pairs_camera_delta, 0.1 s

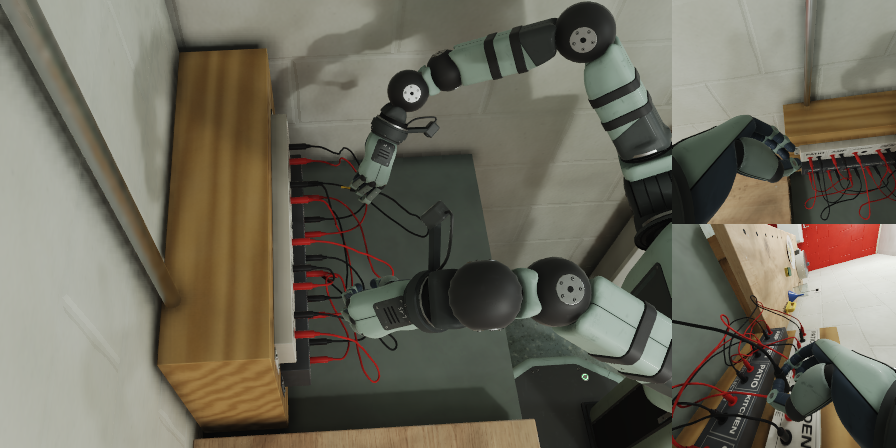R 42 -58 1265, -47 48 74, -10 81 -58, 2, tips 15 29 90, 15 48 92, 6 38 53, -8 36 47. L 38 78 850, -8 -13 99, 90 -44 1, 9, tips 13 -29 105, 18 -50 105, 3 -50 105, -10 -51 102. Base. Camera 1363, -1 -50 -87

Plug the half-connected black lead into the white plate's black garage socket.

R: position x=-33 y=+33 z=-15 rotation rx=-2.4 ry=-4.3 rz=+1.9 grip=-2 thumb thumb_x=+1 thumb_y=+10 thumb_z=-5 index index_x=+2 index_y=-10 index_z=-6 middle middle_x=+0 middle_y=+0 middle_z=+0 ring ring_x=+0 ring_y=+0 ring_z=+0 | L: position x=+0 y=+0 z=+0 rotation rx=+0.0 ry=+0.1 rz=+0.0 grip=+1 thumb thumb_x=+0 thumb_y=+0 thumb_z=+0 index index_x=+0 index_y=-1 index_z=+0 middle middle_x=+0 middle_y=+0 middle_z=+0 ring ring_x=+0 ring_y=-1 ring_z=+0 | base forward=+0 left=+0 turn_left=+0.0
